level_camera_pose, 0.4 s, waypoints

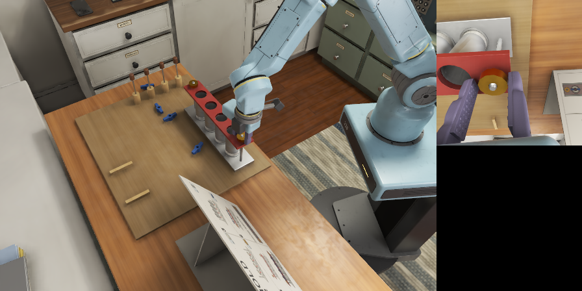R 63 707 620, -1 100 0, 66 1 -75, 36. Camera 1703, -1 76 65, 100 2 0
R516677405499600500566501425036

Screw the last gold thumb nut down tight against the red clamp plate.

R518677409500600500600500507036
